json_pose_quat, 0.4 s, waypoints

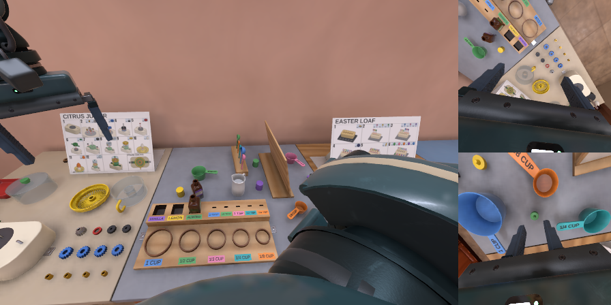R 115 -525 76, 0 0 -100, 80 -60 0, 34. L 480 27 396, 0 0 -100, 0 100 0, 110. Base. Head -40 38. Camera 96 -55 565, 61 -50 -61, -64 -77 0
{"right": {"position": [0.115, -0.525, 0.076], "rotation": [0.000, -0.895, -0.446, 0.001], "gripper": 0.034}, "left": {"position": [0.480, 0.027, 0.396], "rotation": [0.000, 0.000, 1.000, 0.000], "gripper": 0.110}, "base": [0.000, 0.000, 0.000], "head": [-0.690, 0.659]}

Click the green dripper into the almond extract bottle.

{"right": {"position": [0.118, -0.522, 0.027]}, "head": [-0.689, 0.659]}
